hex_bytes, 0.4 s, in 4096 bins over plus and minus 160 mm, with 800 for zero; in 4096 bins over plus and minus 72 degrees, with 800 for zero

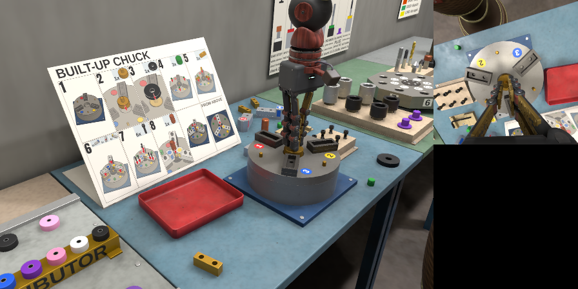R 181 386 756, 0 100 -1, -85 0 -52, 12. Camera 507, 0 47 88, 100 -1 0

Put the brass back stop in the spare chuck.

7FA7F7876800800800F1B
